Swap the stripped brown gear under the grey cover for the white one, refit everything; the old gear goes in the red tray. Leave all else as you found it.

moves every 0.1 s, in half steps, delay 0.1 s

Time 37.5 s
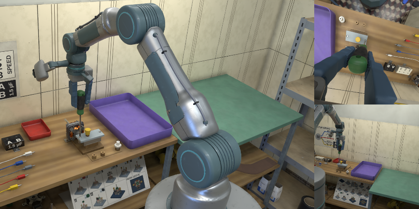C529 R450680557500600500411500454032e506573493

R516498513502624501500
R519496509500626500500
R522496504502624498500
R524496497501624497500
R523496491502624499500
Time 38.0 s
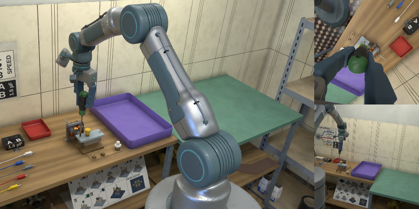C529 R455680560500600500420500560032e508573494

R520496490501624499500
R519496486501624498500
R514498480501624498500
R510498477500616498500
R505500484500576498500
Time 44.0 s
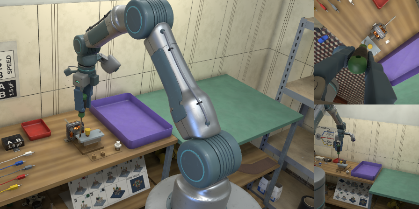C529 R460680556500600500536500593032e511568492

R490502517498378501500
R485502513500374500500
R482502509502374500500
R479502504501374503500
R478502500499372502500
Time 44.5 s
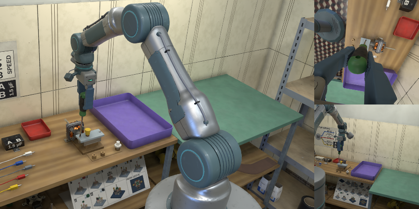C529 R456680560501600499436501577032e509572495

R479502495499372501500
R480502489499374503500
R481502485499374502500
R484502479498374502500
R487502478498374502500
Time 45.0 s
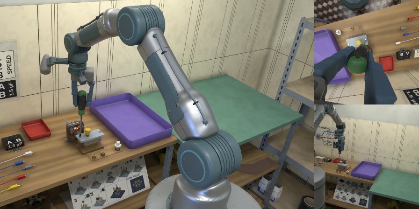C529 R451680559501600500403501477032e506574494

R493502474497372501500
R499502473497372501500
R503502472497374500500
R508502474498374501500
R513502477497374499500
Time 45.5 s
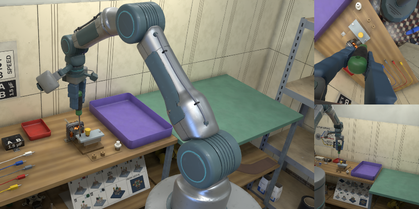C529 R449680553500600501478501402032e506572491

R518502480498374498500
R522502485498374500500
R525502490498372499500
R525502494498372499500
R523502500499382499500
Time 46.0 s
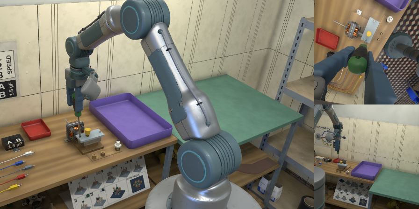C529 R454680550499600500578501438032e508568489

R515502502499424498500
R506502500502468499500
hold
R501502498
R502502500500500500500
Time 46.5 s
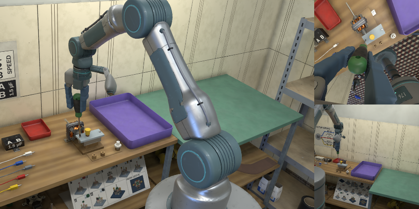C529 R456680550500600500598500478032e510567489

R502496500500504500500
R500486498500512500500
R493472498502532500500
R489460499502556499500
R487458498502584499500
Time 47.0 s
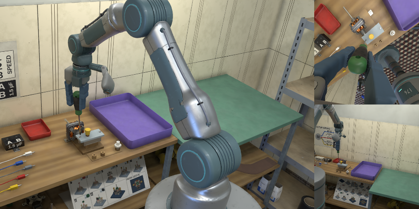C529 R456677550500600500593500463032e510566488

R486462503500602500500
R491472509500612500500
R502480518501614501500
R510488525502614501500
R517494530502614501500
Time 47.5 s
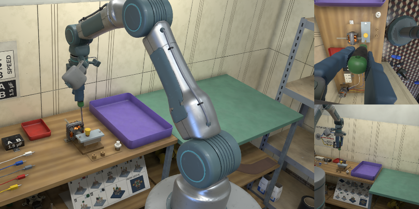C529 R454670553500600500525500403032e510566488

R518498531502614500500
R518498533502616500500
R519496532502616501500
R520496530503614501500
R524498527501614502500
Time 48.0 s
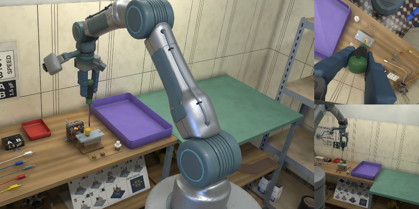C529 R458670562500600500430500429032e512568492

R528498523500614500500
R534496518501616498500
R538496513502616499500
R541496513504614498500
R542496513502614500500
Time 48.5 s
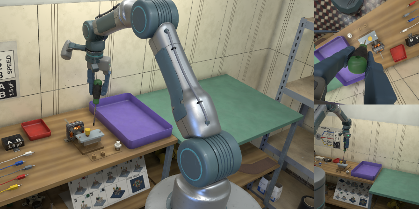C529 R466670568500600500403500524032e515569495

R541496513502616499500
R539498511502616499500
R534504507501614499500
R527512499501614498500
R521524492501610498500
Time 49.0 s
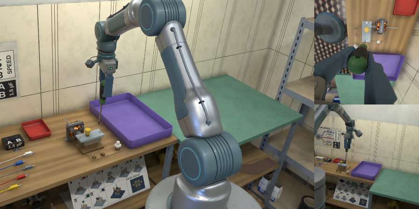C529 R476671571500600500471500596032e520567497

R513528484500600498500
R508524484500576500500
R504514489500550500500
R502506493500526500500
R500500496
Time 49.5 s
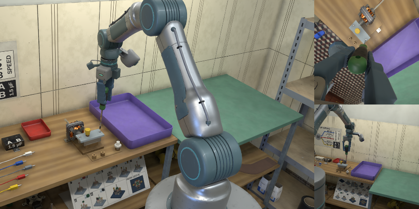C529 R478677569500600500539500592032e521567497

hold
R501496497500500500500
R501496497
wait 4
R499502498
R499508498
R499510498
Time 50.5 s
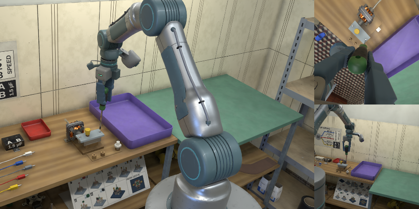C529 R478678569500600500540500591032e520567497

R501508497
R501508497
R501506497500492500500
R501504506498452501500
R497502514498406501500
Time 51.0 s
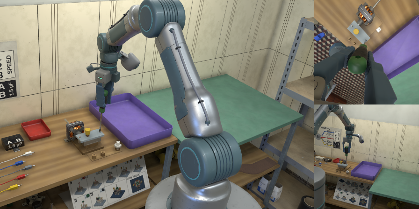C529 R478681570500600500539500592032e520569498

R492502517499380502500
R485502513500374502500
R481502507502374500500
R480502503500384500500
R487500498499426502500
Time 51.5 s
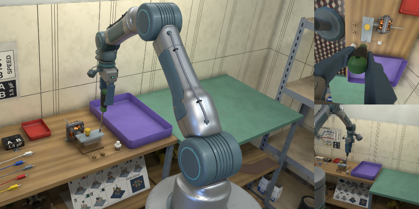C529 R475681574501600500444501583032e518573501

R496500496499470501500
hold
hold
R493502497498452501500
R483502497498402501500
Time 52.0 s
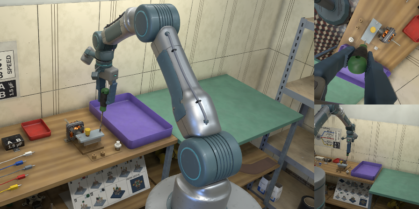C529 R474681574501600500420500560032e517574501

R480502493498378501500
R479502487501376502500
R483502483500376502500
R485502478500376502500
R491502475499376502500
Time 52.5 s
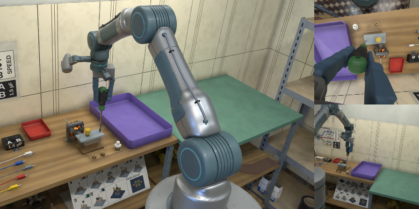C529 R469681572501600500406501465032e514575501

R496500473499376502500
R502500473499376501500
R507500473497376499500
R513500475497376499500
R518502478498376498500
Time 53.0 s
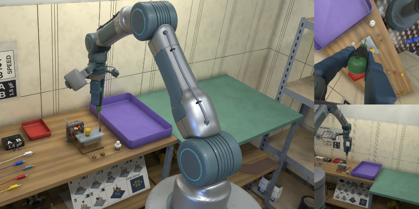C529 R468681567499600501490501401032e515571497

R522500483498376498500
R524502487499376497500
R526502493499376497500
R524502499500384500500
R517502501500426500500
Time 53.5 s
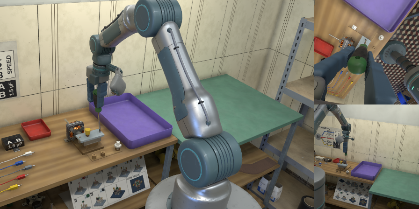C529 R472681563499600500585500447032e517567495

R507502502502472499500
hold
R502502498502500500500
R501502498
hold
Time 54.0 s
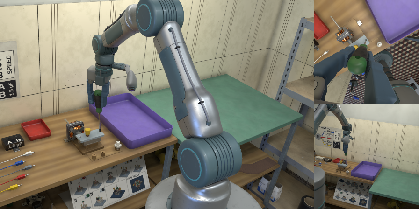C529 R474681564500600500598500478032e518567496

R502500498
R499492496
R497486495502510500500
R488488494502550500500
R482498494502596500500
R478502500500620500500
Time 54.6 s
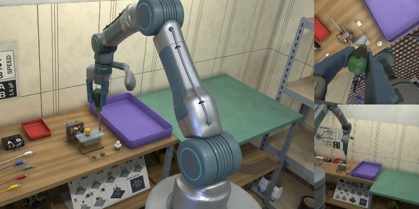C529 R473680563500600500594500465032e518566495

R478500507500624500500
R480496511501624501500
R484498514502624501500
R489496519502624501500
R493496521502624502500
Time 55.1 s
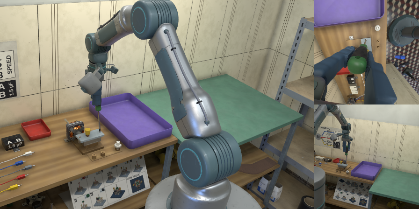C529 R468681566501600500512500401032e515570497

R500496522502624502500
R505496521503624501500
R510496520502624499500
R514498517500624500500
R519496515502624501500
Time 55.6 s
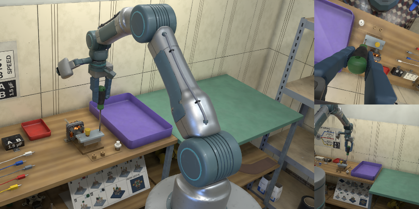C529 R468680572500600500416500445032e514574500

R524496509503624499500
R524496503502624498500
R524496498502624498500
R525496492502624499500
R525496488502624499500
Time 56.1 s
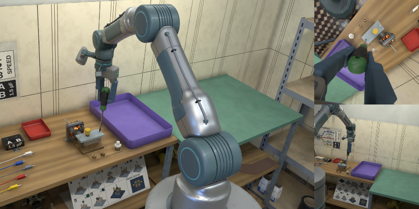C529 R474681575500600500414500551032e517574502

R522496482501624499500
R516496480501624498500
R510498474501624498500
R506498475500616498500
R503500482500574498500
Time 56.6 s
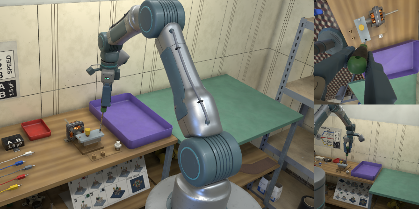C529 R478681571500600500508500600032e520569499

R500504494498522499500
R500504506498456501500
R498504516498406501500
R493502519498378501500
R487502515500374500500
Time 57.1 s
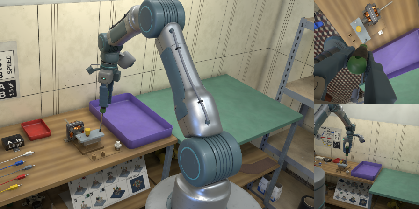C529 R478681571500600499509501600032e520570500

R482502511502374502500
R480502507501374503500
R476502503499372502500
R476502498499372501500
R477502492498374501500
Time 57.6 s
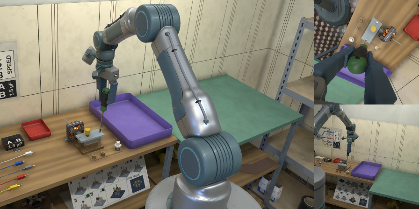C529 R474681575501600500414501552032e517574502

R479502487499374502500
R481502481498374502500
R485502478498374502500
R488502474497374501500
R494502472497374501500
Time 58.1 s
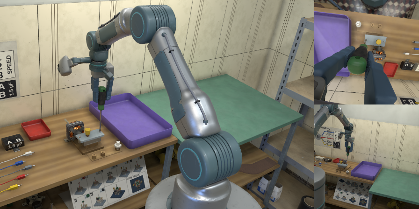C529 R468681572501600501416501446032e514574500

R501502472497372500500
R506502471497372499500
R512502473497374499500
R516502476498374498500
R521502480496374498500
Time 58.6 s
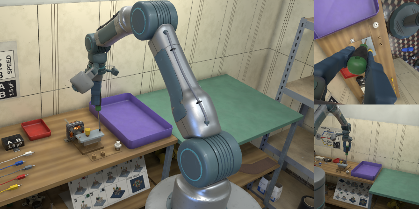C529 R468681566500600501512501401032e515570497

R524502485499374497500
R527502491498374499500
R525502497499382499500
R517502501499424498500
R508502499501468497500
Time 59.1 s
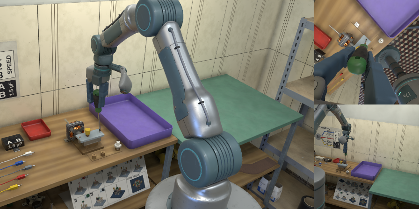C529 R473681563499600499594501465032e518567495

hold
R501502498
R502500498
R501492498
R497486497502508500500
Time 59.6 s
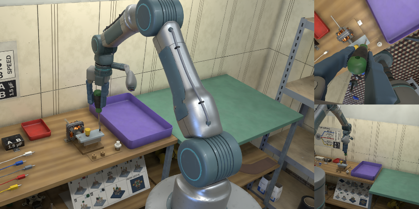C529 R474681563500600500598500478032e518567495

R488488494502548500500
R480498495502594500500
R477502502500620500500
R478500509501624502500
R480496514501624501500
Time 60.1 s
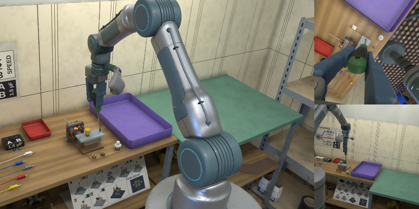C529 R471680563501600500571500430032e516568495

R485496516502624501500
R490496522501624503500
R495498524502624502500
R502498524502624500500
R507496521502624499500
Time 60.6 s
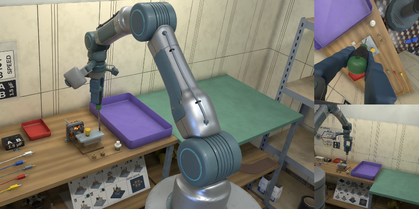C529 R467680569500600500469500405032e514572499

R513496518503624501500
R517496517503624500500
R522496514502624501500
R524498509502624501500
R526496502502624498500
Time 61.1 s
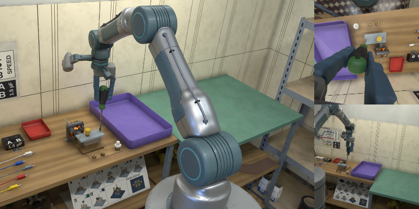C529 R470680574500600500401500486032e516575502

R526496496502624498500
R526496490501624497500
R525496483502626499500
R521496478501624499500
R516496477501624498500
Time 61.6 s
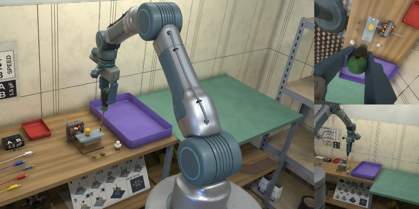C529 R477680574500600500444500583032e519572501

R510496474501624498500
R504498474500616500500
R500502480500574500500
R500506492498522499500
R500504506497456499500
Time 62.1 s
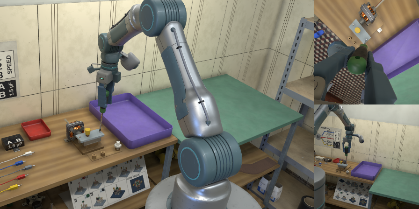C529 R479681569500600501538500593032e520568498

R501502517498406501500
R495502520498380501500
R489502519500374500500
R481502515500372500500
R478502511499374502500
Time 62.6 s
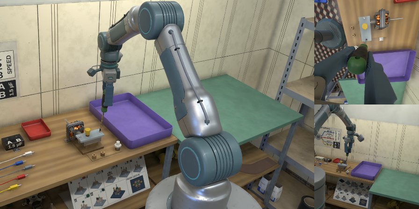C529 R478681573500600499465501594031e519572501

R478502504501374503500
R477502499500374503500
R475502493499372503500
R476502489498374501500
R479502484498374502500
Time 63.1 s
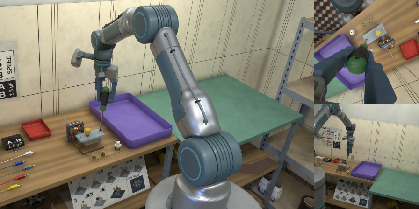C529 R472681575501600500400501510031e516575502

R483502479498374502500
R486502475497372501500
R492502473497374501500
R499502470499374501500
R505500469498374501500
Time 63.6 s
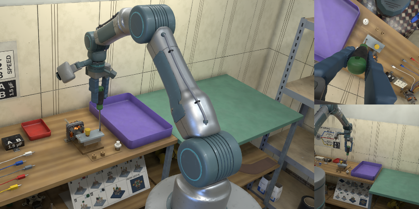C529 R467681570501600501447501415031e514574499

R511502471497372499500
R516502474498374498500
R519502478498376498500
R523502483499374497500
R525502490499374497500
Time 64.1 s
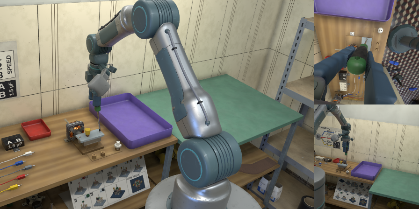C529 R469681564499600501553501415031e516569496

R527502496499382499500
R519502500499424498500
hold
R502502500501496498500
R502502498
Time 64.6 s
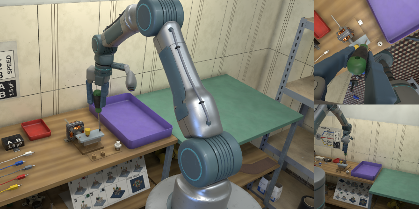C529 R474681563499600499598500478031e518567495

R502500498
R501492496
R497486497502508500500
R489488496502550500500
R479498497502596500500
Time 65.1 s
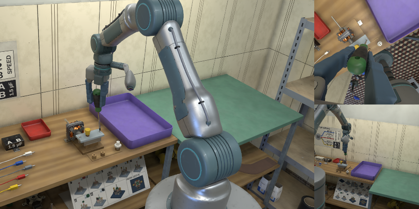C529 R473680563500600500596500473031e518567495

R475504503500620500500
R476500511501624502500
R483496517501624501500
R487496520502624501500
R491496525502624501500
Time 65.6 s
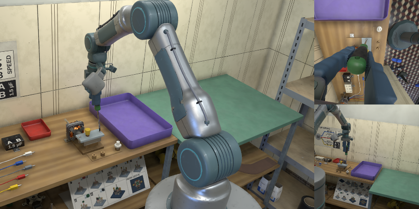C529 R468680566501600500523500403031e515570496

R497498526502624500500
R502496524502624502500
R509496522501624502500
R517496520501624502500
R521498516501624499500
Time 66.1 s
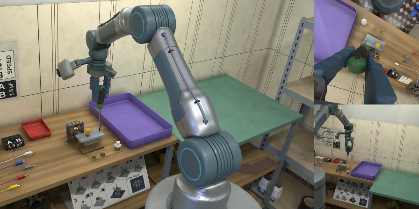C529 R468680573500600499423499436031e514574500

R524496511503624499500
R526496505503624499500
R528496500502624498500
R528496496502624498500
R526496488501624497500
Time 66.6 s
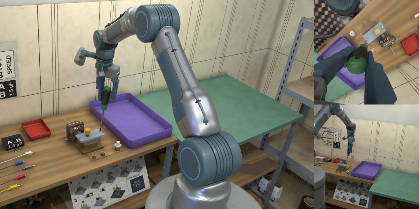C529 R474680575500600500409500541031e517574502

R524496482501624497500
R519496477501624499500
R515496474501624498500
R509496471501624498500
R502496472500616498500
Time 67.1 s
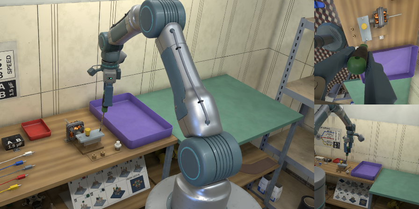C529 R479680571500600500496500600031e520569499

R499502480500576500500
R500506492500522500500
R501504508498456501500
R501502519497404499500
R496502522498378501500
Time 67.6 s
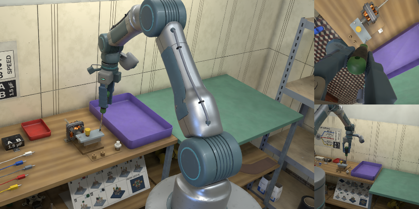C529 R479681570500600499519501598031e520568498

R491502521500374500500
R485502516502374500500
R480502513500374500500
R475502507499374502500
R474502505499374501500
